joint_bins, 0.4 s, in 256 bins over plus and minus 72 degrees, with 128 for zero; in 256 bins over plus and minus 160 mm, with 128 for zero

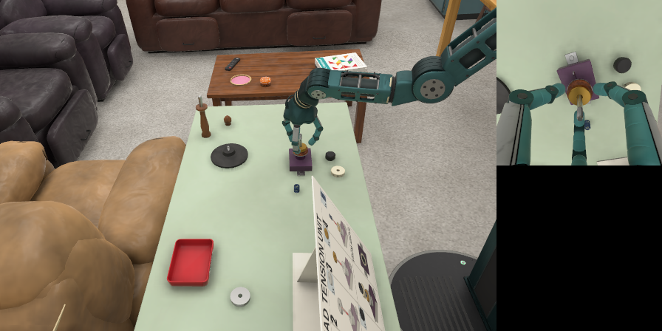R joints 15 33 58 -25 -59 -139, 587 -173 77, 0 0 -100, -66 75 0, 50, tips 0 -33 152, 29 17 152, -29 17 152. Torso joints 813. Base. Camera 672 824 844, 6 -76 -65, -100 -2 -7

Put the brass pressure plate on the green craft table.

128 128 125 127 130 129 87 128 128 128 128 128 128 128 128 128 128 128 128 128
